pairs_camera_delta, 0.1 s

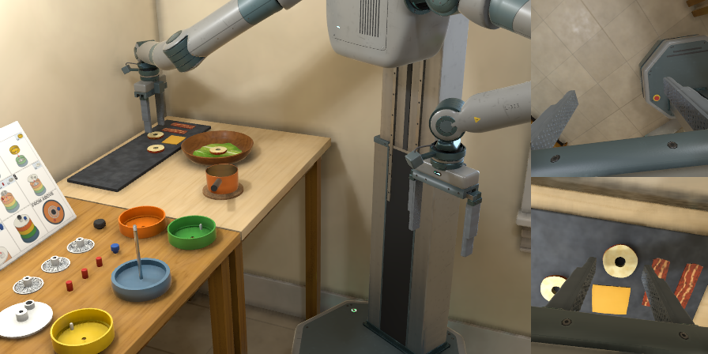R -382 -179 2357, 3 91 42, 42 -39 82, 68. L 364 124 1425, 3 91 42, -60 -32 74, 128. Base. Camera 877, -3 -91 -42

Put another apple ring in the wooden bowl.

R: position x=+1 y=+23 z=+11 rotation rx=+0.0 ry=+0.0 rz=+0.2 | L: position x=+0 y=+0 z=+0 | base forward=+0 left=+0 turn_left=+0.0
